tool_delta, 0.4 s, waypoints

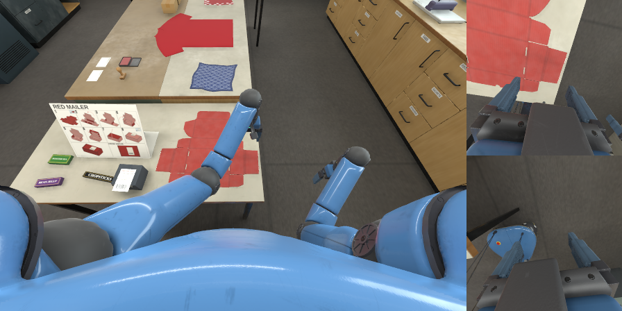R 435 742 292, 0 100 0, 100 0 0, 94. L 60 635 459, 0 100 0, 100 0 0, 94. Base. Head 0 60. Camera 1641, 0 87 50, 100 0 0

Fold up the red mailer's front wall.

R535409500506499526500 L421473525502523555460 B500500500
